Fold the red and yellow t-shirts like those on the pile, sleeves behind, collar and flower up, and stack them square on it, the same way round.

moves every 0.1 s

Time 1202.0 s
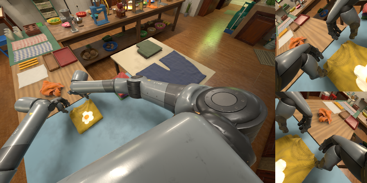C556 R401649340513597480416521551040t517519624i526575625m506575625r485575621e501581314 L375648316518597485541479411040t517481624i526425625m506425625r485425621e392592212

R496499495500499501500 L496500495
R497500498 L497500497
R498500499500499500500 L498499498
L500499499
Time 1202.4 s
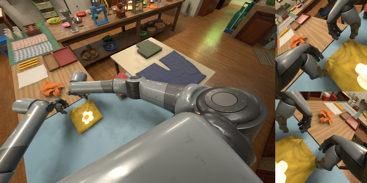C556 R399649339512597480416521549040t517519624i526575625m506575625r485575621e500580313 L374648315518597485542479412040t517481624i526425625m506425625r485425621e392592211

hold
hold
R500501500 L501501500
R502506499502498502500t500498500i500502500m500502500r500502500 L502505501502502501500t500502500i500498500m500498500r500498500
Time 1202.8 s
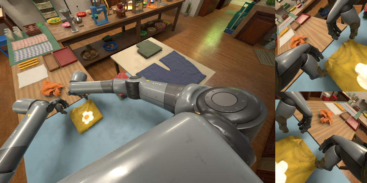C556 R399649339512597481415520549040t517519624i526575625m506575625r485575621e500580312 L374649315518597486542480411040t517481624i526425625m506425625r485425621e392592211

R503511498503496504500t500497500 L503511503505503502500
R504513498503496505500t500496500i500504500m500503500r500504500 L505513503506503503500t500504500i500496500m500496500r500496500
R504513498503496505500t500498500i500502500r500502500 L505513503505503503500t500502500i500498500m500498500r500498500
R504513498504496505500t500496500i500504500m500504500r500504500 L504513503505504503500t500504500i500496500m500496500r500496500
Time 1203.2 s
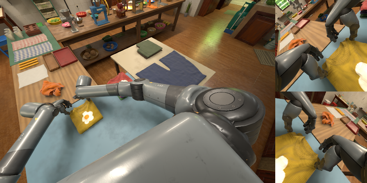C556 R401655338506599487411511544046t517516624i526578625m506578625r485579621e505585313 L376654316513599493538488408047t517484624i526422625m506421625r485421621e394595209

R503513498504497505500 L504514502505503503500
R502515498502498503500 L503515501504502502500
R501516499 L501516501
R500517500 L500517500
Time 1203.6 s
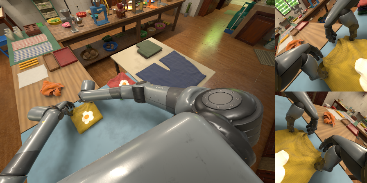C556 R401661338503599489410507542052t517513624i527581625m506581625r484581621e507589312 L377661317510599497535493407052t516487624i527419625m506419625r484419621e396597208

R500516500 L500515500
R500510500 L500510500
Rt500502500i500498500m500498500r500498500 Lt500498500i500502500m500502500r500502500
R501502500499500499500t500506500m500499500r501494500 L500503498499500499500t501491500i500504500r501506500
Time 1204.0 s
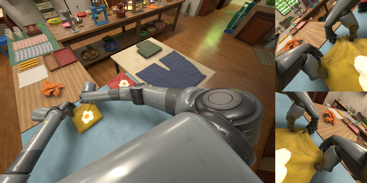C556 R401665338503599489410507542051t517513624i527580625m506581624r484580621e504589310 L376664318510599497535493407051t516487623i527420625m506420625r484420621e397599210

R502502500499500498500t501513499i500494500m500497500 L500503498498500499500t501483498i499508499m500504499
R502502500499500498500t502522496i499489498m500494499 L500503498498499499500t502473495i499513498m500507499
R502502499499500498500t503532491i499482496m500490498r500497500 L501503498498499499500t503467491i499517497m500511498r500504500
R502502500499500498500t503529491i499483496m500488498r500495500 L501502498498500499500t503474492i499515497m500510498r500505500
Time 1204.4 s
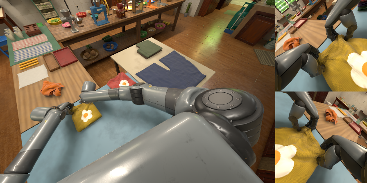C556 R402665337506599488410510542015t519538619i525566622m506573623r485575621e504589310 L377664316512599493536490407012t518460619i525435623m506428623r485426621e397598210

R501501500499500498500t501518494i499488497m500490498r501493500 L500502499498500499500t501487496i499509498m500508499r501507500
R501500500499500498500t500504500i500494500m500493500r501492500 L500501498497500499500t500500501i500504500r501508500
R502500499499500498500t499498502i500497501r501493500 L501501497497500499500t499504503i500502501m500503501r501507500
R502500499499500497500t499495503i500498501m500498501r500495500 L500501497498500499500t499506503i500501501r500505500
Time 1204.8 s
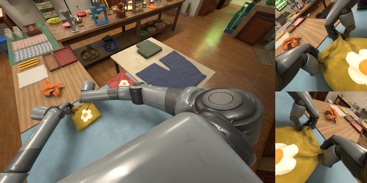C556 R403665337509599487410514542006t518542619i525563623m506566623r486566621e504588310 L377664316513599490535486407008t518459619i525436624m506433623r486435621e396598210

R502500499499500497500t499495502r500496500e497494503 L500501497498500499500t499506503r500504500
R502500499499500498500t499494502i500500501r500499500e498495504 L500502497497500499500t499506502m500502500r500503500
R502500500499500498500t499489503i500502501m500499501r500501500e499497502 L501502497497500499500t499503502r500503500
R502500499499500498500t499494503m500501501r500498500e498497501 L501502497497500499500t500498500i500504499m500503500
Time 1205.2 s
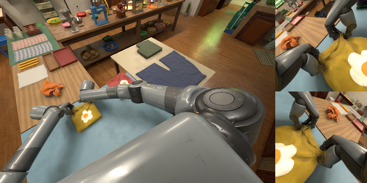C556 R404664337512598485411517541015t517534622i525564624m506565624r486564621e503586311 L378664315514598487535483408011t518462621i525436624m506434624r486438621e396597211

R502501499499500498500t500504500i500497499m500499500e498496501 L501501497t501492498i499507498m500504499
R502501500499500498500t502518494i499490497m500495498r500497500e497496501 L500502497498500499500t502483493i499512496m500507498r500501500
R502501499499500498500t503528488i499484494m500491497r500497500 L500502497497500499500t502480490i499514495m500508497r500502500
R501500499499500498500t503525488i499485494 L501501497497500499500t503479490i499515495m500508497
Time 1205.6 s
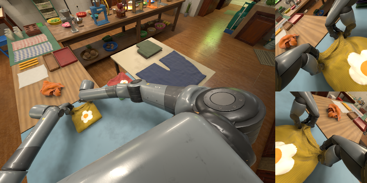C556 R405665336515598484411520541003t517542620i525560623m506562623r486560621e502585311 L378664314516597484534479408004t518458620i525439623m506437623r486440621e395597212

R501500499499500498500t503521490i499486495m500493498 L501501497497500499500
R502500499499500498500t503521490e497494503 L500501497t503480490m500508497r500501500
R502500499499500498500i499485495r500499500e497493504 L500501497497500500500t503479490i499516494m500509497r500501500
R502500500499500497500t503522489i499484494m500492497r500498500e497494501 L501501497497500499500
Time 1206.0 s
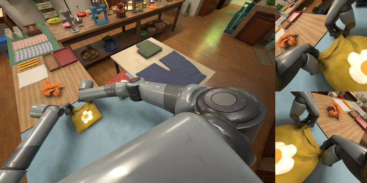C556 R405665336518597482412524541002t517543620i525560624m506562624r486559621e501583312 L378664313517597481534476409003t518458620i525439624m506438623r486441621e395596213

R503501500m500491497e497497502 L501501497498500499500i499517494r500501500
R502500500499500499500t504523489i499483494r500498500 L500501498t503478489m500509497r500501500
R501500500 L500502498499500500500
L500501499i499518493r500501500
Ri499482493m500490496r500499500 Lt503477489r500501500
